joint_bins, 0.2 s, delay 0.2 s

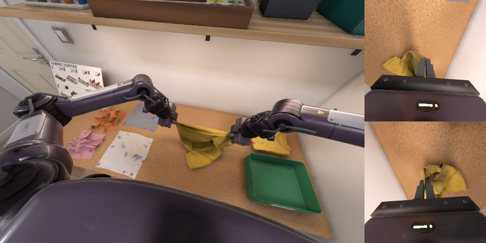R joints 105 49 -120 119 -50 -13 63, 478 -137 186, 33 20 -92, -94 1 -33, 4. L joints 65 56 -72 116 -71 -22 49, 482 157 186, 32 -21 -92, 94 -1 33, 2. Torso joints 789. Base. Camera 127 19 710, 57 15 -81, 26 -97 0

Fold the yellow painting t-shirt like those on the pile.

120 119 128 110 131 134 122 0 127 118 125 108 130 131 118 0 128 128 128 128
